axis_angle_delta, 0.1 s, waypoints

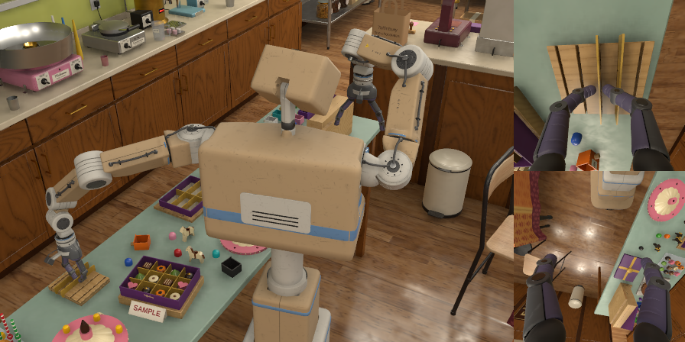R 385 -139 442, 0 0 -100, 0 100 0, 126, tips 0 -74 146, 0 74 147. L -140 673 37, -2 -5 -100, 24 97 -6, 9, tips 0 13 146, 0 -13 146. Base. Camera -1256 -324 1298, 80 26 -54, 30 -95 -3

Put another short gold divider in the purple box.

right position: 0.0 0.0 0.0; rotation: 0.55 -0.83 0.12 0.1
left position: 0.0 0.0 0.0; gripper: 0.0; thumb: 0.0 -0.5 0.0; index: 0.0 0.4 0.0
base: 0.0 0.0 0.0
